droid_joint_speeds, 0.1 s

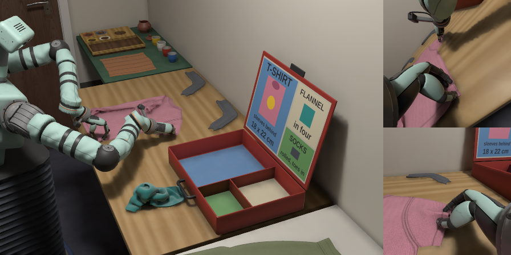R joints 52 68 -41 106 41 -64 141, 660 -285 791, 51 49 -71, 69 -73 0, 10, tips 14 23 105, 13 53 106, 5 37 63. L joints 123 11 -96 104 -147 92 -91, 412 -156 793, 0 0 -100, -98 21 0, 19, tips 12 -21 104, 18 -53 105, 4 -53 105. Torso joints 120. Base. Camera -330 -1801 1882, 51 69 -51, 80 -60 -2

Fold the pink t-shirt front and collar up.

[0.01, 0.00, 0.00, -0.03, 0.00, 0.03, -0.02, 0.96, 0.001, 0.014, 0.001, 0.001, -0.017, 0.001, 0.000, 0.000, 0.000, 0.00, 0.00, 0.00, -0.02, 0.01, -0.01, -0.01, 0.86, 0.003, -0.018, 0.001, 0.000, 0.017, 0.000, 0.000, 0.012, 0.000, 0.000, 0.000, 0.000, 0.00]
